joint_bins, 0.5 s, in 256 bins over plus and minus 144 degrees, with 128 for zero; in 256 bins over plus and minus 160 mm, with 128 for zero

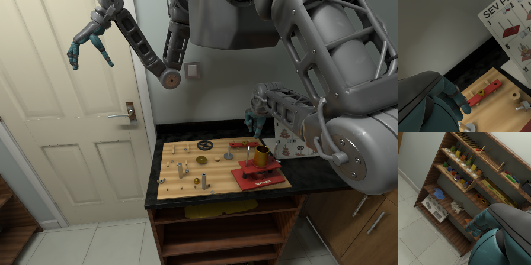R joints 10 11 -9 144 7 -115 16, 412 -205 1342, 0 0 -100, 100 0 0, 96, tips 15 -12 123, 21 106 124, 4 106 125, -13 107 122. L joints -2 52 -112 134 -16 -48 -5, -132 59 1080, 0 -1 -100, 34 94 -1, 36, tips 15 -21 124, 23 -72 125, 6 -70 125, -10 -40 66. Torso joints 684. Base. Camera 294 580 1465, -29 -81 -51, -94 35 -2

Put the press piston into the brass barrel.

128 128 128 128 128 128 128 255 128 128 128 128 128 128 128 128 128 128 128 128 130 113 133 114 138 128 127 60 128 125 128 128 130 128 128 130 128 128 128 128 128 128 128 128
